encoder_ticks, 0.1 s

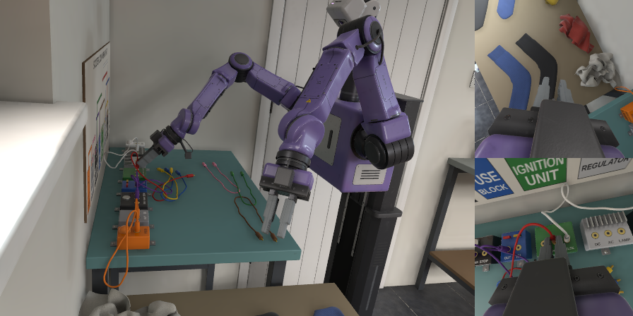R joints 123 35 37 101 -111 -45 102, 656 -223 893, 70 -5 -71, -7 -100 0, 10. L joints 162 -14 -27 124 16 -21 28, 466 445 993, 34 42 -84, 77 -64 -1, 20. Torso joints 686. Base. Camera 777 1058 1349, -32 -90 -31, -95 30 11
3447,2447,2472,3193,791,1532,3206,10,3895,1883,1739,3454,2229,1812,2369,20,686,0,0,2048

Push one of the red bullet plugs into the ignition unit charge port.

3433,2449,2472,3194,760,1533,3230,0,3895,1883,1739,3454,2229,1812,2369,20,686,0,0,2048
